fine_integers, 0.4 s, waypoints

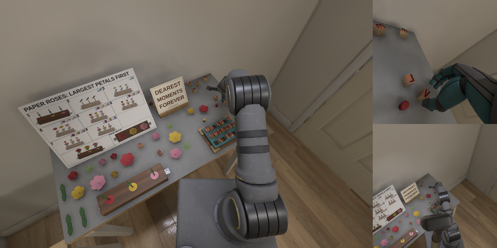R 622 -33 46, 2 3 -100, 87 -49 0, 31, tips 12 17 105, 20 61 106, 6 61 106. Base. Head 1 57. Camera 10 160 738, 54 1 -84, 1 -100 0
62204,-3347,4635,-27013,-15702,-469,3120,1233,1739,10479,2005,6089,10557,559,6150,10575,0,0,0,143,9990

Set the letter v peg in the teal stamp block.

62173,-3356,4182,-27030,-15914,24,3132,1244,1707,10481,2002,6099,10555,556,6160,10572,0,0,0,143,9988
